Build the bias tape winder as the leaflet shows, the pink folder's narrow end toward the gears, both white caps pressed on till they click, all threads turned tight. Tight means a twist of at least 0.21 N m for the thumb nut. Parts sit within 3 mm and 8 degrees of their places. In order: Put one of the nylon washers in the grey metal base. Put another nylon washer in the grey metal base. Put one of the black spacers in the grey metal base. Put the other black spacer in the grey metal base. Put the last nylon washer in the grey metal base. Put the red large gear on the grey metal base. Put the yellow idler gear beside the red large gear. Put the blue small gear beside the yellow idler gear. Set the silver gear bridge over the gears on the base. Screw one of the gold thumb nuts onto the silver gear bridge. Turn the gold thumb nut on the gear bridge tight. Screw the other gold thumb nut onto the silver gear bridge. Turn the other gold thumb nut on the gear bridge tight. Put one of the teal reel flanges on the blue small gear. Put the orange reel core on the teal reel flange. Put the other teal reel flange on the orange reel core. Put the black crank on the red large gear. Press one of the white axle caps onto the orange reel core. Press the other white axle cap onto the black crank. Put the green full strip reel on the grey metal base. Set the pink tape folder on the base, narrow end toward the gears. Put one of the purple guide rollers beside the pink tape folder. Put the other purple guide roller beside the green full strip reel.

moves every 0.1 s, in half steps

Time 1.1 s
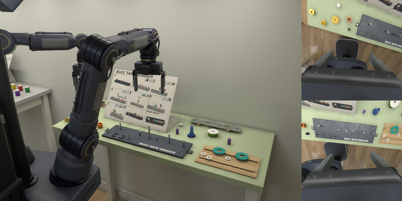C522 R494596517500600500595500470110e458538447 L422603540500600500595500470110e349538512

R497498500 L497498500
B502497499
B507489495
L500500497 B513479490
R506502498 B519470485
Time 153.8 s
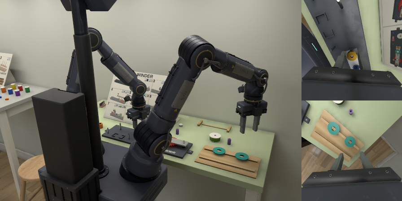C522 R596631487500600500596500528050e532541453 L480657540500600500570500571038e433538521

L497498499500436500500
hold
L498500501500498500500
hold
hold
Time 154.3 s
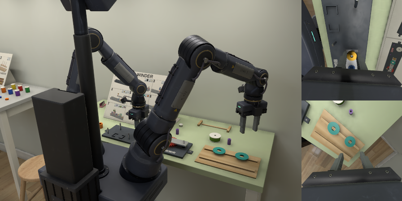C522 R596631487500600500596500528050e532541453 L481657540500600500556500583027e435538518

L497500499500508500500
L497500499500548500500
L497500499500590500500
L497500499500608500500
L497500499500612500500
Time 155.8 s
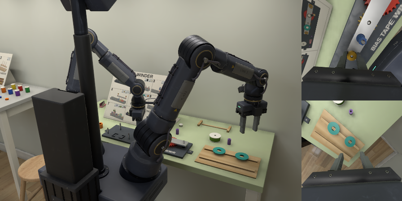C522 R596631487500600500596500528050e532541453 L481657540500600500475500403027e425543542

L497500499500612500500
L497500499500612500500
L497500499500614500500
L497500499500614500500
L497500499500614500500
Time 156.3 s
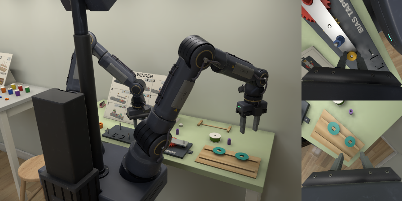C522 R596631487500600500596500528050e532541453 L481657540500600500403500475027e422547551

L497500499500606500500
L497500499500582500500
L497500499500558500500
L496500497500540500500
L496500497500530500500
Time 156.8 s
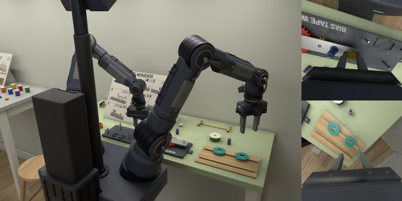C522 R596631487500600500596500528050e532541453 L481657540500600500406500534027e421550556

L497500499500522500500
L497500499500516500500
hold
hold
hold
hold
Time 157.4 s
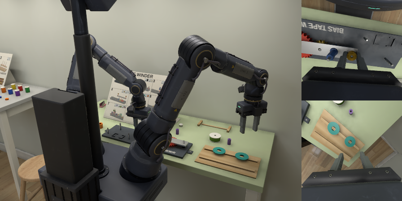C522 R596631487500600500596500528050e532541453 L481657540500600500409500542028e420551557

L497500499500512500500
L497500499500522500500
L497500499500522500500
L497500499500516500500
hold
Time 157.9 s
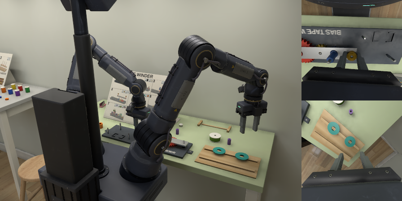C522 R596631487500600500596500528050e532541453 L480657540500600500416500554029e420552558

hold
L497500499502502499510
L497500499502502499509
L497500499500502500500
hold
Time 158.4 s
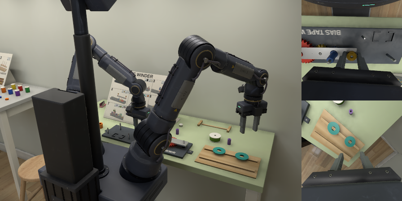C522 R596631487500600500596500528050e532541453 L480657540500600500416500554037e420552558

hold
hold
L499498498
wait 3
L496478500
L488458502500494500507
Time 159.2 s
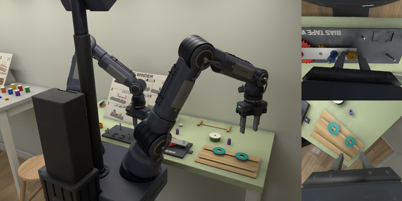C522 R596631487500600500596500528050e532541453 L480655540500600500416500555038e419551557

L463458511500476500500
L436468521500456500500
L421482527500446500500
L418494529500444500500
L418500529500442500500
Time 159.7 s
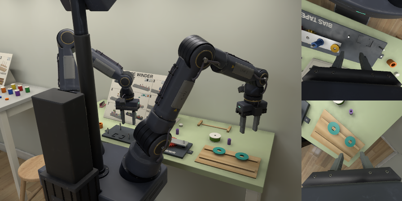C522 R596631487500600500596500528050e532541453 L465648545500600500402500519045e401544547

L418502529500442500500
L416502530500442500500
L418502529500444500500
L420504528500444500500
L417504528501444502500
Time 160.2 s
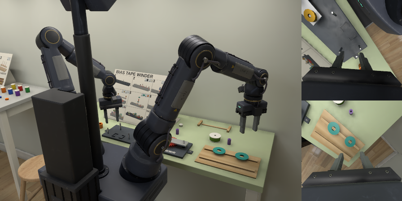C522 R596631487500600500596500528050e532542453 L442649554501600500407501464045e387540531

L419502527501444502500
L416502530500442500500
L418504529500444500500
L420504528501446502500
L417502528501444502500
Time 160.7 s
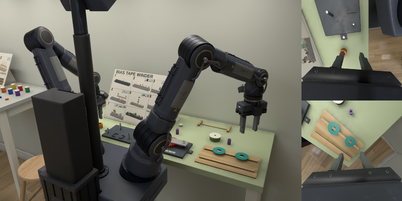C522 R596631487500600500596500528050e532542453 L420651562501600500438500421045e383538519

L417502528500444500500
L418502529500442500500
L416504530499442503500
L418504529499444503500
L418506529501444502500
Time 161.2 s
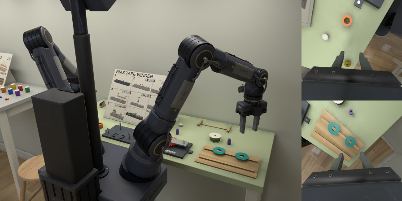C522 R596631487500600500596500528050e532542453 L398652570500600499488500401045e383538517

L423508526501446502500
L433512523500452500500
L452520517500468500500
L471528509501480502500
L486520503501490502500
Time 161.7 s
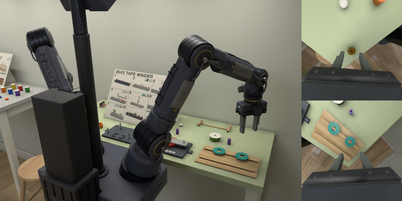C522 R595631487500600500596500528050e532542453 L383656576500600500526500403045e383539524

L496506500
hold
L499498498
hold
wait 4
L503518496
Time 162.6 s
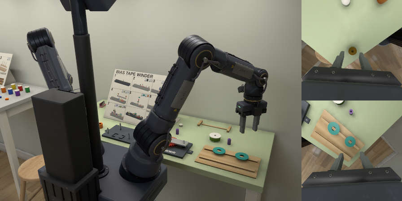C522 R596631487500600500596500528050e532542453 L382658576500600500527500404045e382539525

L502534495
L500538496
L498534496
L499520498
hold
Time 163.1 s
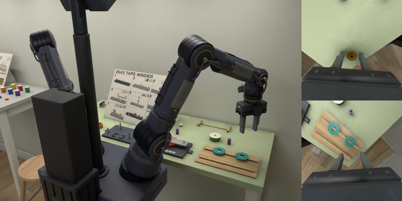C522 R595631487500600500596500528050e532542453 L383666575500600500527500404045e381542532

hold
L499498498500500500460
L499500498500500500460
L499500498502500499460
L499498498500500500463
hold
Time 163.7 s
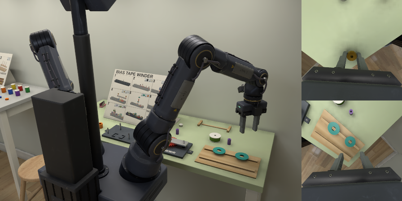C522 R596631487500600500596500528050e532542453 L383666575500600500527500404029e381542532

hold
hold
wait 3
L501478497
L509456495502498499500
L527444487502496499500
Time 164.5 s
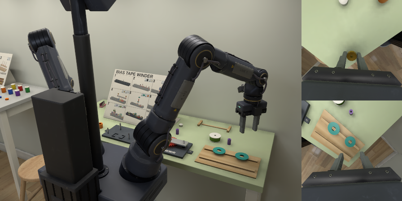C522 R595631487500600500596500528050e532542453 L384660575500600501528501404029e382540527

L549442477500494500500
L571454468500490500500
L583472461499488498500
L591484459499488498500
L598488457499488498500
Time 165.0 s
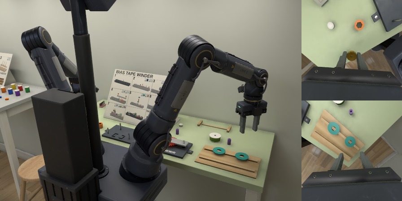C522 R596631487500600500596500528050e532542453 L406650565499600501537501407029e383538514

L601488456499488498500
L598488455499488498500
L600490454499488498500
L599490456499488498500
L599490456498486496500
